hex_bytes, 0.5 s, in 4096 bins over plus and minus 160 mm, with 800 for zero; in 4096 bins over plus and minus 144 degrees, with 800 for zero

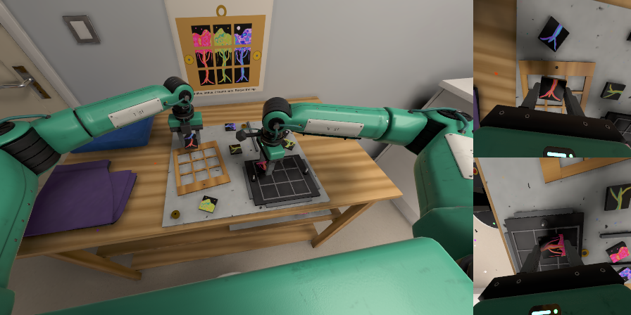R 101 479 381, -1 100 -1, -25 0 97, 49. L -178 477 497, -1 100 -1, 99 1 16, 49. Base. Head -10 49. Camera 556, 0 75 66, 100 0 0

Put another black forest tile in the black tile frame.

7EA73F885800802837A30802804801800800800A53800800800800800
